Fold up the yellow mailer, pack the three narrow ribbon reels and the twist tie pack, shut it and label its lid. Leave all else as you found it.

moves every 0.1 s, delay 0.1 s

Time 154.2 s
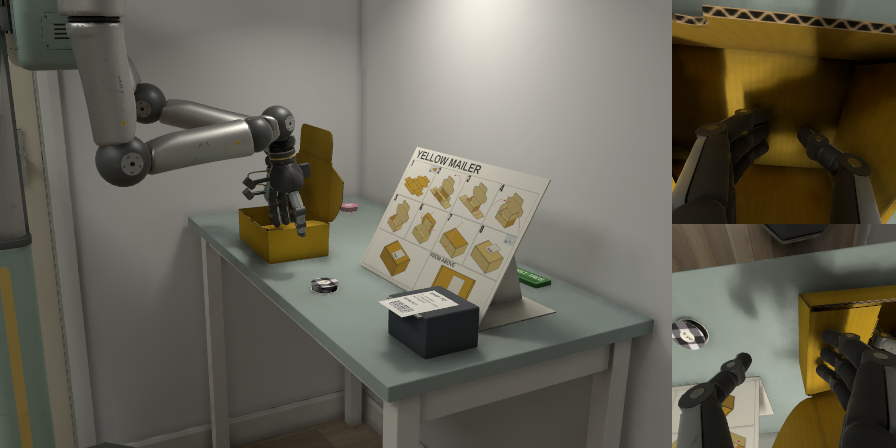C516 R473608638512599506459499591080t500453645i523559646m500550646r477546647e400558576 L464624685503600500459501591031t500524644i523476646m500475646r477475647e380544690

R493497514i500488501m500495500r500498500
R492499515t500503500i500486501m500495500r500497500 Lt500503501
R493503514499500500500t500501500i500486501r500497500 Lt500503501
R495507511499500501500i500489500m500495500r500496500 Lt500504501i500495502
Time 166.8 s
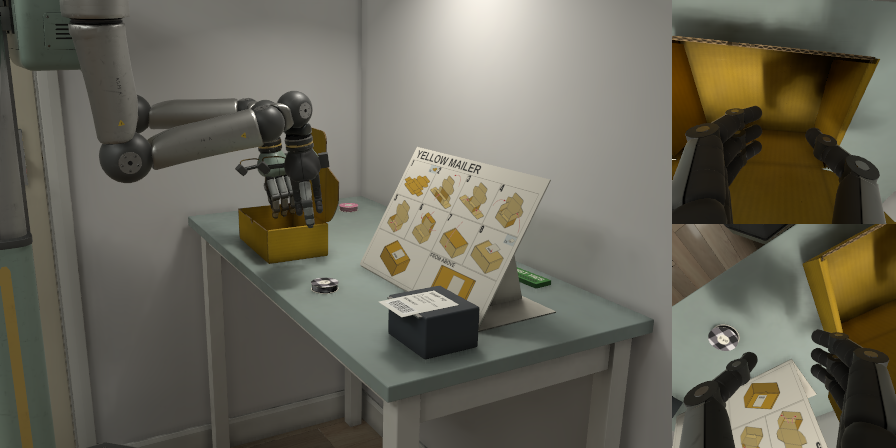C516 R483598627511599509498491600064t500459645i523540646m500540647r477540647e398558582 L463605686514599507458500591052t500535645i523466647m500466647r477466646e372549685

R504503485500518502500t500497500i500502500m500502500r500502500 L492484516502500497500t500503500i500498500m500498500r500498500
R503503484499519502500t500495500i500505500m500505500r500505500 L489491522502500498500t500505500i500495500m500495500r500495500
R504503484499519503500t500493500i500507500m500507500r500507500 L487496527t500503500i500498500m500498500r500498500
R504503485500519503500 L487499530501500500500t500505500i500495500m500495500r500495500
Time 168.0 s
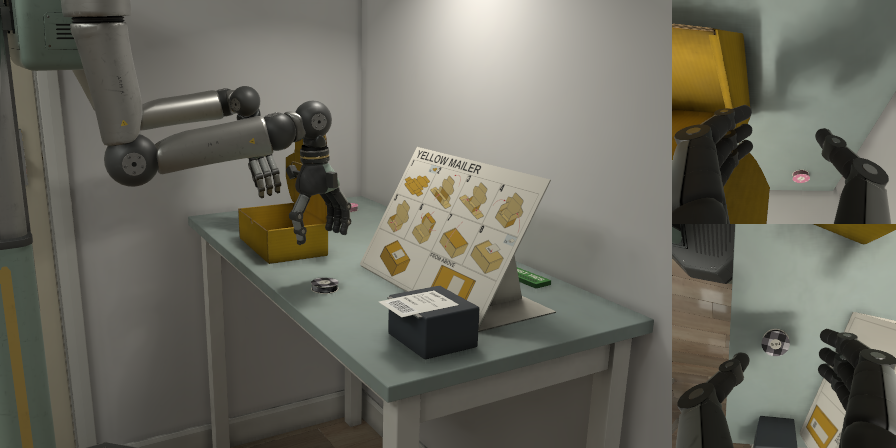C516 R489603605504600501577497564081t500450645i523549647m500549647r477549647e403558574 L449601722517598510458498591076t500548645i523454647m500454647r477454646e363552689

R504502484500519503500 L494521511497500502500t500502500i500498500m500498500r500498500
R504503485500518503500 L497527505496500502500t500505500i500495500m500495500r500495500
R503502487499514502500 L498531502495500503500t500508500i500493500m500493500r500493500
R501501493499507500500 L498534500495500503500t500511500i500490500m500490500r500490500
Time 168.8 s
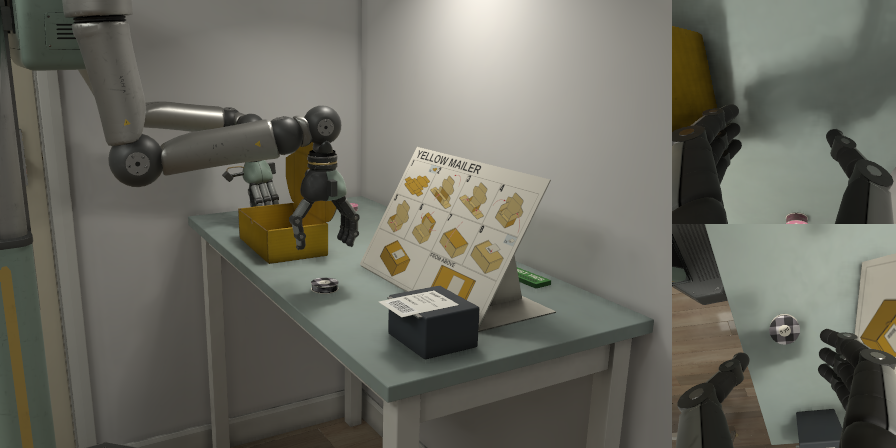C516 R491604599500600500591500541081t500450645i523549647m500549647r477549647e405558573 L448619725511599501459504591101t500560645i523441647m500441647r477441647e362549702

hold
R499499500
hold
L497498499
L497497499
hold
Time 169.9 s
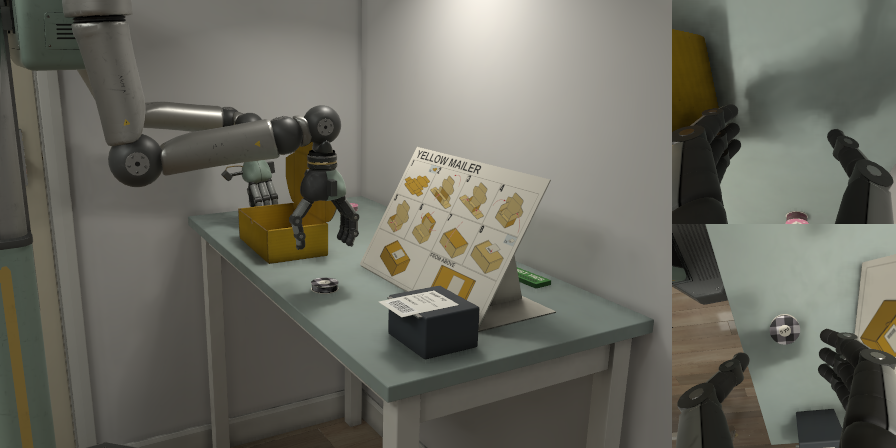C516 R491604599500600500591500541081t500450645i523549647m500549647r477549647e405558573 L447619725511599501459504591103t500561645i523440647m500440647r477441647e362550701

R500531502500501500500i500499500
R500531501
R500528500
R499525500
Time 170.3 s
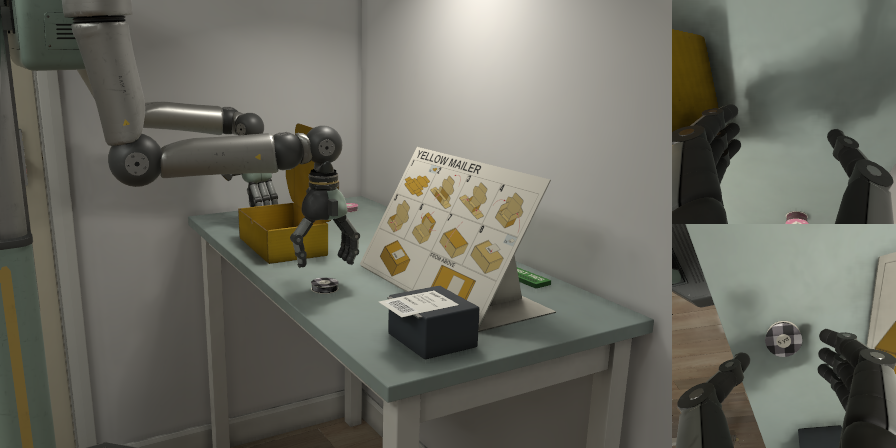C516 R492617599500600500592500540080t500451645i523548647m500548647r477548647e404558574 L447619725511599501459504591103t500561645i523440647m500440647r477441647e362550701

R499520500
R499513500t500504500i500497500m500498500r500498500
R499508500t500501500i500498500r500499500
R499507499i500499500m500499500
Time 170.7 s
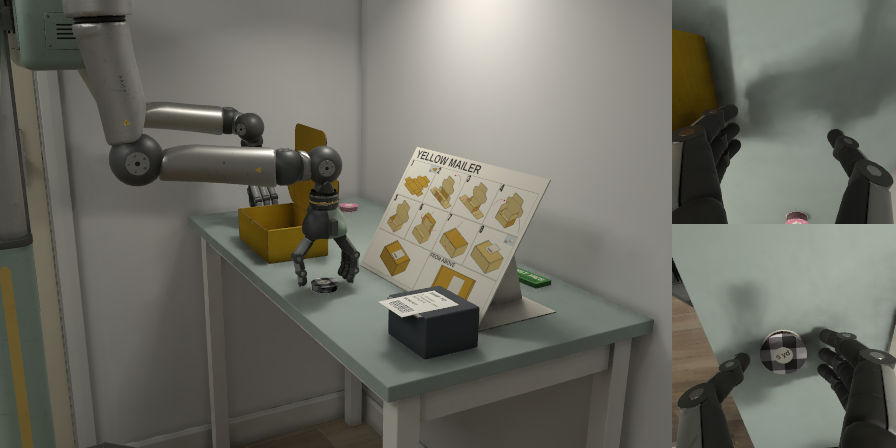C516 R491625599500600500592500540079t500451645i523547647m500548647r477548647e405558575 L447619725511599501459504591103t500561645i523440647m500440647r477441647e362550701

R500505499t500504500i500498500m500498500r500498500
Rt500501500r500499500
Rm500499500
Rt500505500i500497500m500497500r500497500
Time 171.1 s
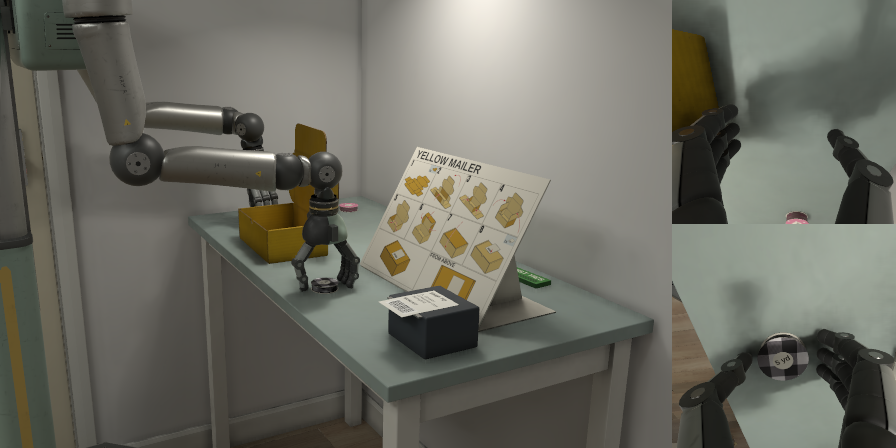C516 R492627599500600500592500540074t500454645i523545647m500546647r477546647e405558575 L447619725511599501459504591103t500561645i523440647m500440647r477441647e362550701

Rt500502500i500497500m500497500
Rt500503500i500495500m500495500r500495500
Rt500504500i500495500m500495500r500495500
Rt500505500i500495500m500495500r500495500
Ri500495500m500495500r500495500
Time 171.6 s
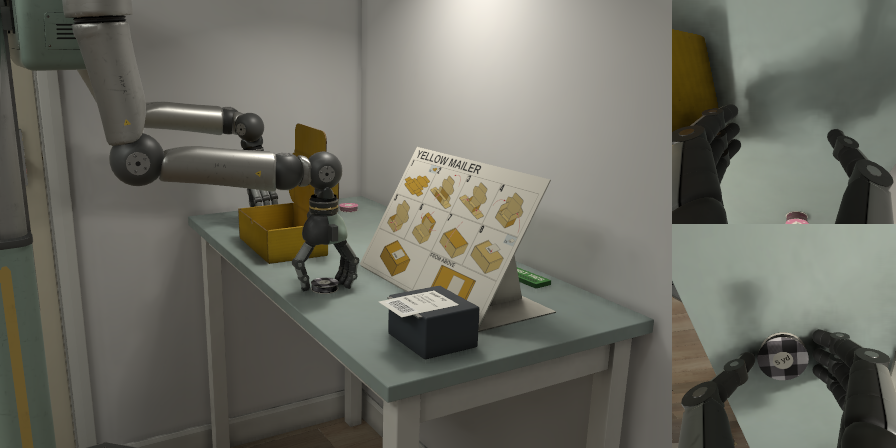C516 R492627599500600500592500540065t500457645i523540647m500541647r477541647e405558575 L447619725511599501459504591103t500561645i523440647m500440647r477441647e362550701

Rt500505500i500495500m500495500r500495500
Rt500505500i500495500m500495500r500495500
Rt500505500i500495500m500495500r500495500
R499499500t500505500i500495500m500495500r500495500
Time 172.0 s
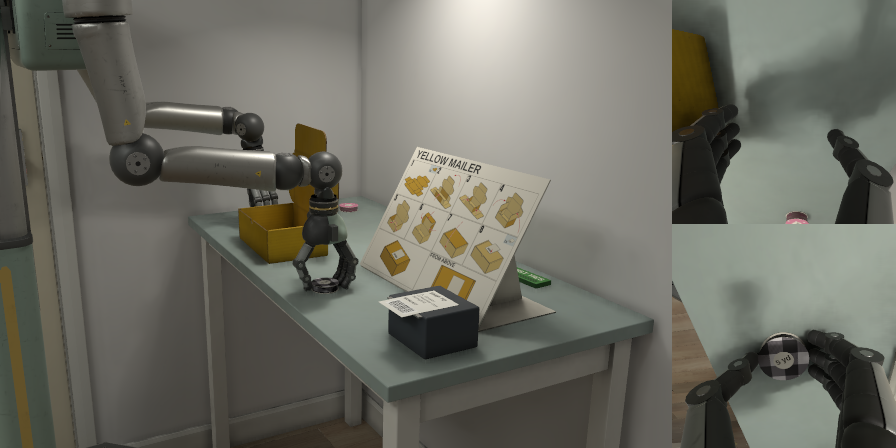C516 R492627599500600500592500540056t500462645i523534647m500536647r477536647e405558575 L447619725511599501459504591103t500561645i523440647m500440647r477441647e362550701

Rt500499500i500495500m500500499r500495500
Rt500499500i500495500r500495500
Ri500495500r500494500
Ri500495500m500500501r500494500
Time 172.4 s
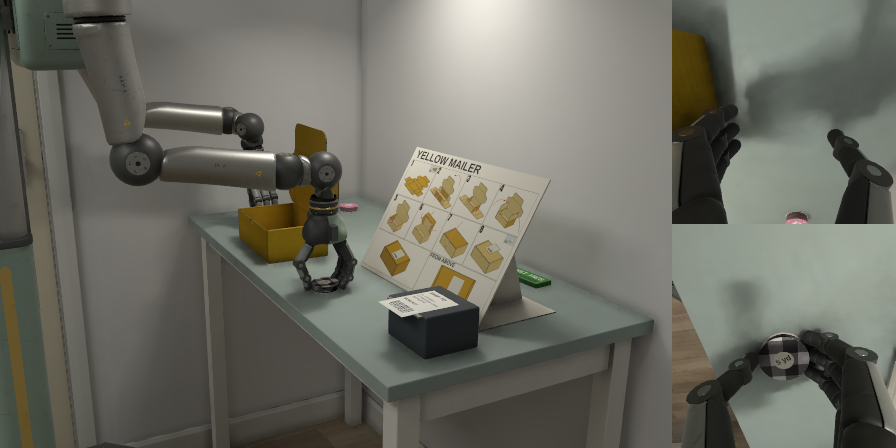C516 R492627599500600500592500540056t500462645i523529647m500536646r477530647e405558575 L447619725511599501459504591103t500561645i523440647m500440647r477441647e362550701

Ri500495500m500500501r500494500
Ri500495500r500499500
Ri500495500
Rt500503499i500499499m500499499r500497499
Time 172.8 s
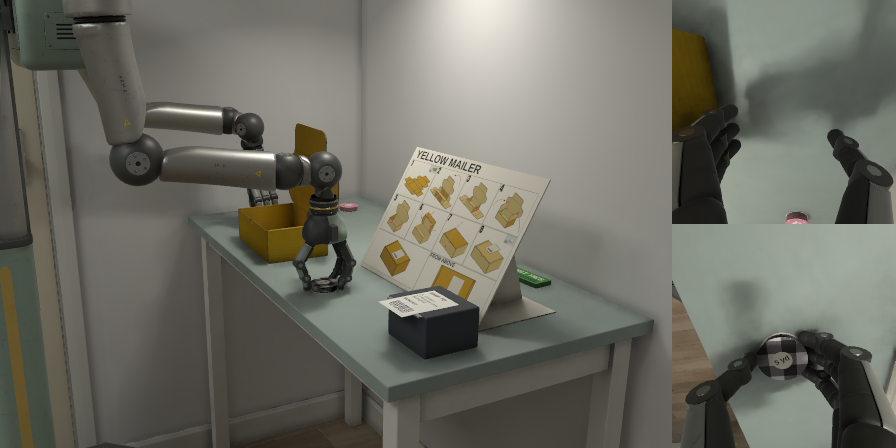C516 R492627599500600500592500540057t500461645i523524647m500536647r477527647e405558575 L447619725511599501459504591103t500561645i523440647m500440647r477441647e362550701

Rt500507499i500498499m500496499r500494498
Rt500512498i500496498m500494499r500493498
Rt500512498i500495499
Rt500512498i500494499r500493499
Rm500495500
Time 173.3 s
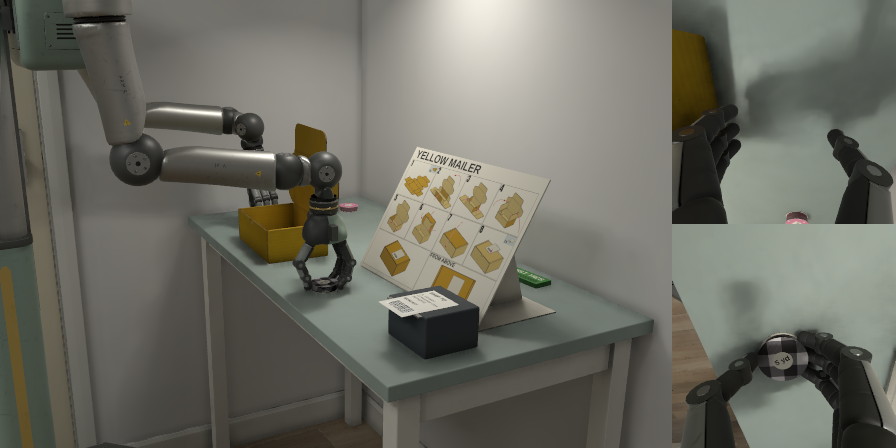C516 R492627599500600500592500540053t500463645i523524646m500534646r477526647e405558575 L447619725511599501459504591103t500561645i523440647m500440647r477441647e362550701

hold
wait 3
R499499499
hold
hold
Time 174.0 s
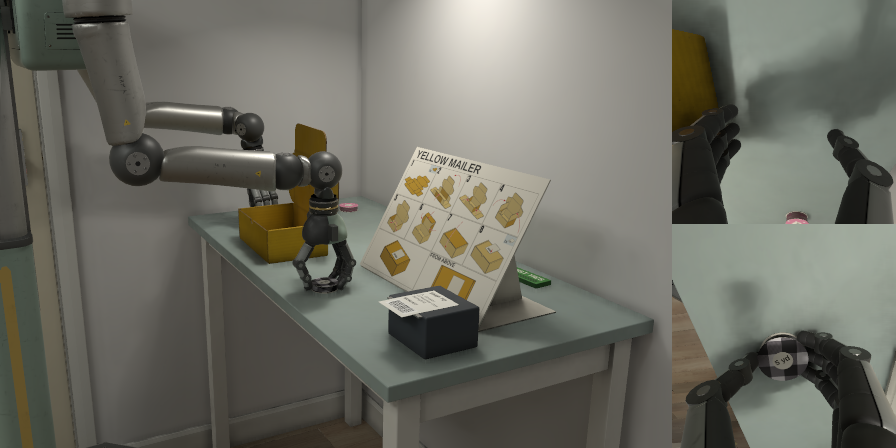C516 R491627599500600500592500540053t500463645i523523647m500534647r477526647e405558575 L447619725511599501459504591103t500561645i523440647m500440647r477441647e362550701

R499496500
R499482500
R499468499 L499499499
R499460499 L502499495
R499459499 L505499491500501500500
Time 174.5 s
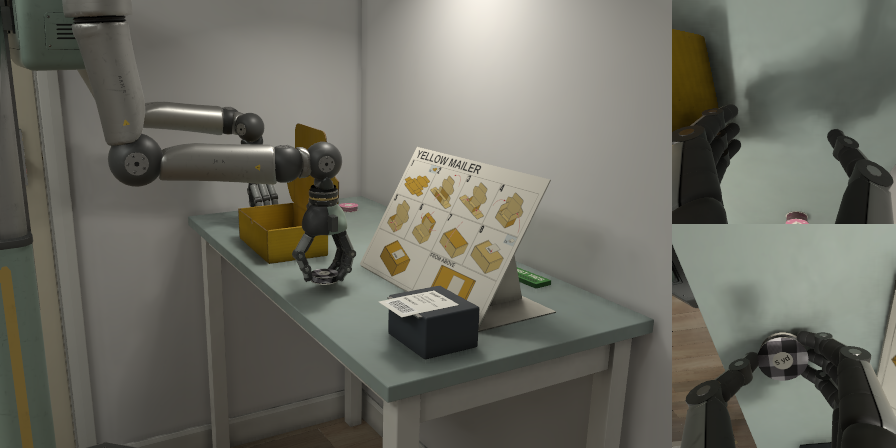C516 R491618599500600500592500540053t500463645i523523647m500534647r477526647e404558574 L447619725511599501459504591103t500561645i523440647m500440647r477441647e362550701

R499462500 L507499490
R499465502 L508499489500502500500
R497476505 L510499483
R495486508 L512498477
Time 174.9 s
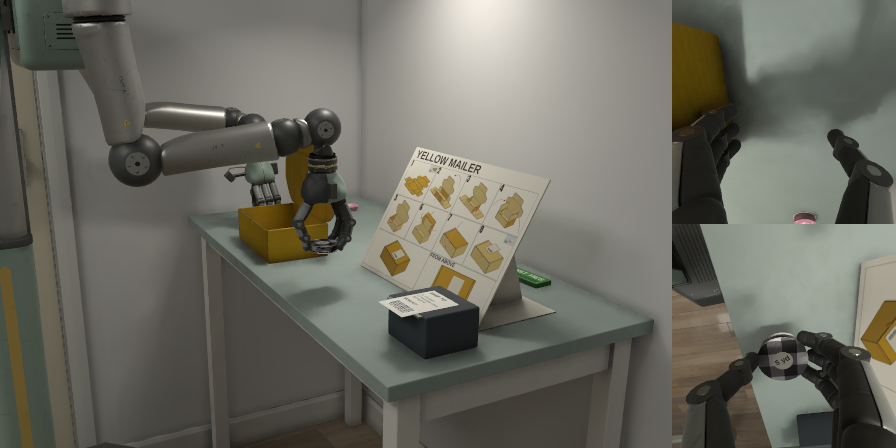C516 R491604599501600500592499540053t500463645i523523647m500534647r477526647e405558573 L450619721511599501460504592103t500561645i523440647m500440647r477441647e364549700

R494494511 L513499474
R494497512 L513499473
R494499513 L512499473
R494500513 L512499474
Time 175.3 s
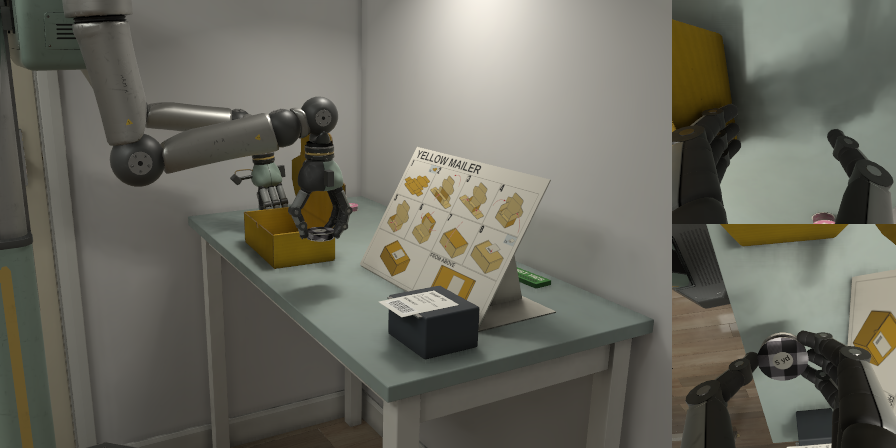C516 R489600604500600500592500540053t500463645i523523647m500534647r477526647e405558574 L456619710511599501461504592103t500561645i523440647m500440647r477441647e367549697

R494499513 L513499474
R494499513 L512499475
R493499514 L513498473
R493499513 L513499473
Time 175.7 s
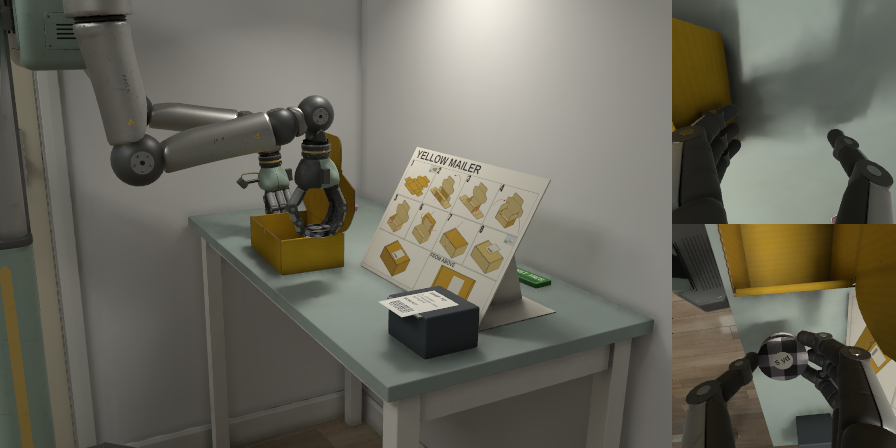C516 R487600611500600500592500540053t500463645i523523647m500534647r477526647e405558574 L462619697511599501461504592103t500561645i523440647m500440647r477441647e372548692

R494499512 L512499474
R494499513 L512499475
R494499513 L509499480
R494500513 L505497487
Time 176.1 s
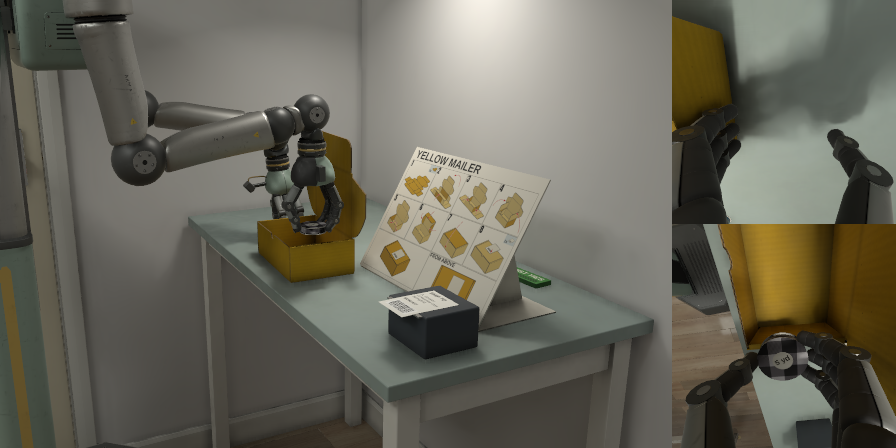C516 R485600616500600500592500540053t500463645i523523647m500534647r477526647e405558575 L467619687511599501461504592103t500561645i523440647m500440647r477441647e376547690

R495500508 L497486504
L491477517
L491482516
hold
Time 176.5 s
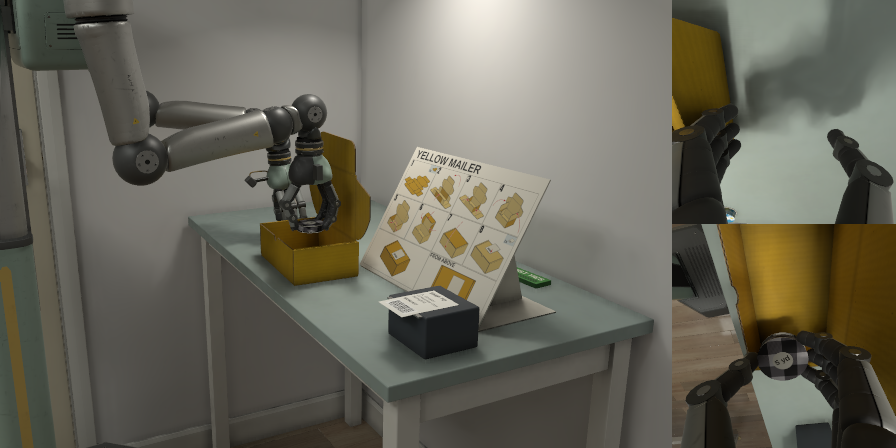C516 R484600619500600500592500540053t500463645i523523647m500534647r477526647e406558575 L467613689511599501461504592103t500561645i523440647m500440647r477441647e375548687

hold
R500499499
hold
hold
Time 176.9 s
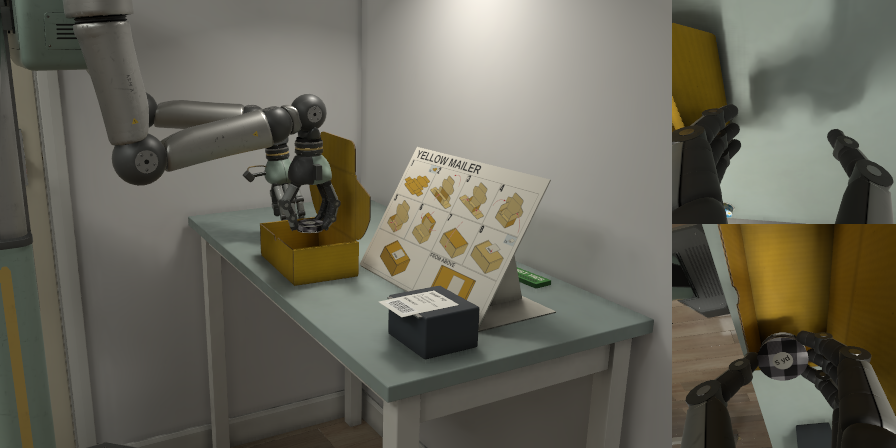C516 R484600619500600500592500540053t500463645i523523647m500534647r477526647e406558576 L467612689511599501461504592103t500561645i523440647m500440647r477441647e375548687

R503516503500501500500 L487496503500492499500i500501500m500501500r500501500
R507533506500502500500 L476493507500485499500t500499500
R506537505 L472493509499482499500
R504534503 L473492508499482498500t500498500m500501500r500502500
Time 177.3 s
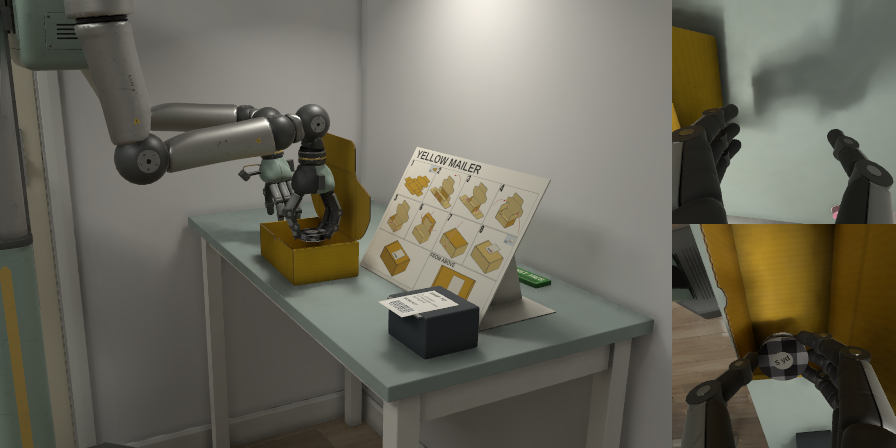C516 R486610621500600500592500538053t500463645i523523647m500534647r477526647e407557578 L460611691512599502448505585102t500561645i523441647m500441647r477441647e366552683

R501532501 L472493508500482498500t500498500
R499530500 L472492508500481499500t500492501i500504501m500504501r500505501
R499522499 L472492508499481499500t500498500i500502500m500502500r500501500
R499513500t500508499i500496499m500496499r500495499 L473493507499482498500t500496500i500502500m500503500r500503500
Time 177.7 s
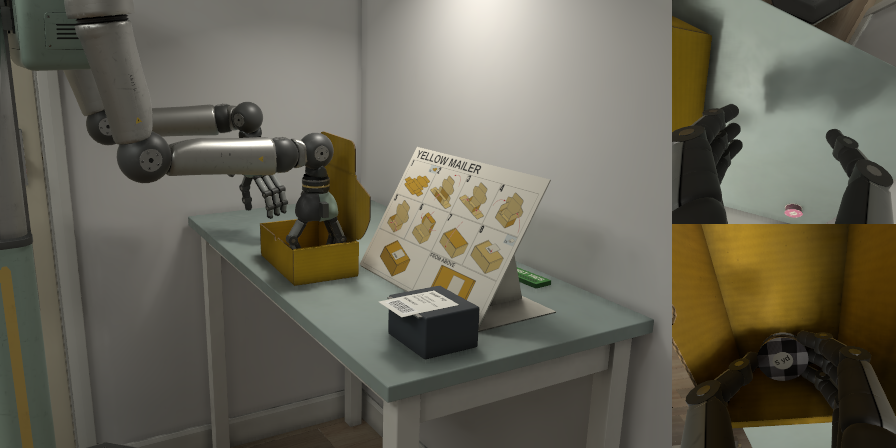C516 R487622621500600500592500538053t500463645i523523647m500534647r477526647e407557579 L450608695514599504429508570098t500558645i523442647m500442647r477443647e357556679

R499506500t500503500i500499500m500499500r500498500 L473493508500482498500t500488500i500506500m500507500r500507500
Rt500499500i500501500m500501500r500501500 L473492509500482499500t500501500i500501500m500501500r500501500
L472493508499482499500t500501500m500501500r500501500
Rt500499500i500501500m500501500r500501500 L473493507499482498500t500498500i500502500m500502500r500502500
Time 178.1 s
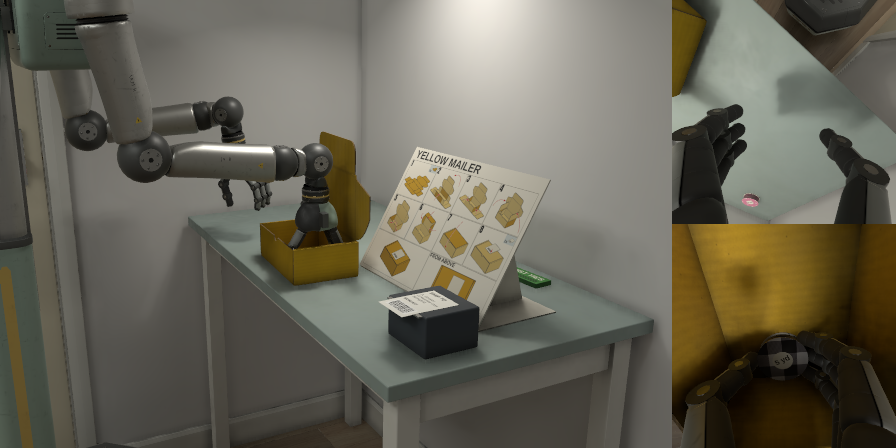C516 R487626621500600500592500538055t500462645i523524647m500534647r477526647e407557579 L439605699516599506413511548086t500551646i523446647m500447647r477448647e346558673

R499499500500501500500t500499500i500501500m500501500r500501500 L473492508500482498500t500503500i500499500m500499500r500499500
Rt500497500i500503500m500503500r500503500 L472492508500482499500t500497500i500501500m500502500r500502500
Rt500493500i500510500m500506500r500509500 L472493508499482499500t500502499i500501499m500500499r500499499
Rt500489500i500516500m500509500r500515499 L475493508499483499500r500499499
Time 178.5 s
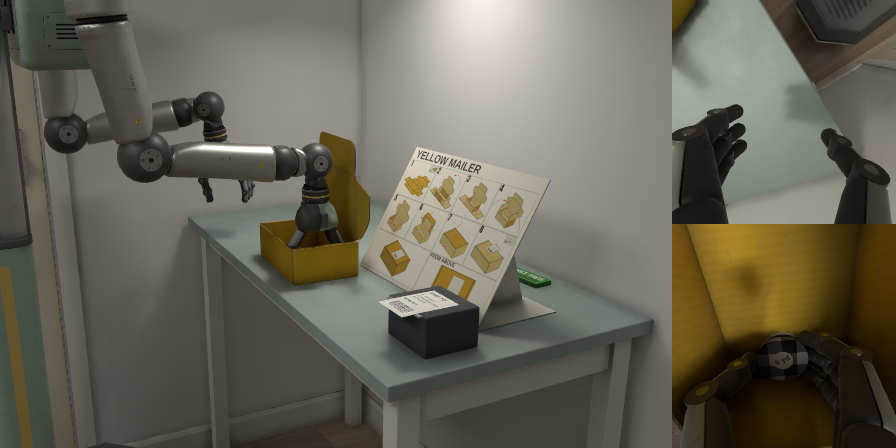C516 R487626621500600500593500537058t500460645i523526647m500536647r477528647e407557579 L427602702517598509404514522088t500553646i523446647m500447647r477448647e336559669

Rt500491500i500516500r500514499 L484496504500489499500m500499500r500499500
Rm500504500
Rt500498500i500505500m500501500r500504500 L499499500
R500499499r500501500
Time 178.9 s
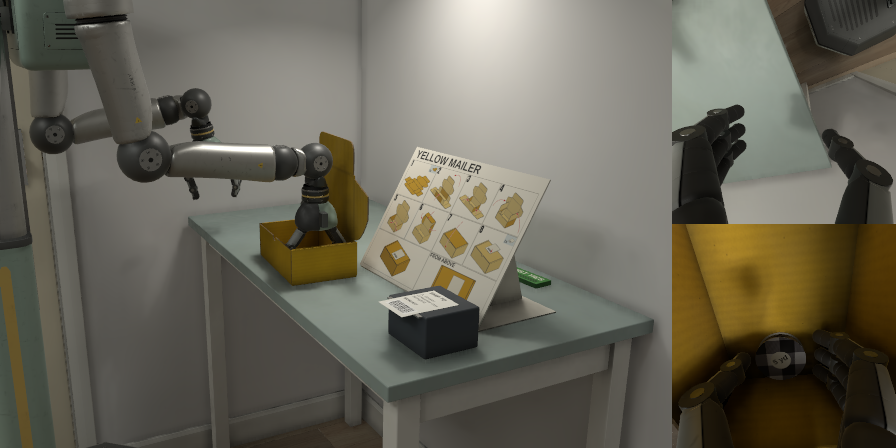C516 R487626621500600500593500537075t500451645i523542647m500544647r477543646e407557579 L420600704517598511402516506089t500554645i523447646m500447647r477447646e330558666

hold
Rt500501500
R499489500t500502500 L493499502500496500500t500499500i500501500m500501500r500501500
R499472500t500503500 L482497505499488499500
